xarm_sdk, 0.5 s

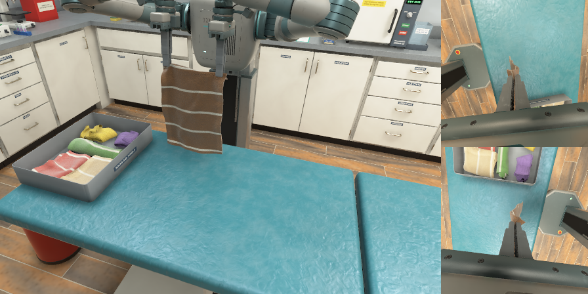R 436 -95 392, 11 0 -99, -99 -1 -11, 3. L 435 106 382, 10 0 -99, 99 0 10, 4. Base. Camera 1352 409 724, -79 -25 -56, -32 95 3
right.set_servo_cartesian([435.6, -95.4, 391.6, -173.9, -0.1, -89.6])
right.set_gripper_position(21)
left.set_servo_cartesian([434.7, 106.5, 382.1, 174.0, 0.1, 90.1])
left.set_gripper_position(29)
base.move(0.0, 0.0, 0.0)

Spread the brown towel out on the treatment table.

right.set_servo_cartesian([435.6, -95.6, 391.7, -174.0, -0.2, -89.6])
right.set_gripper_position(9)
left.set_servo_cartesian([434.5, 106.6, 382.1, 174.1, 0.1, 90.1])
left.set_gripper_position(18)
base.move(0.0, -0.1, 0.0)
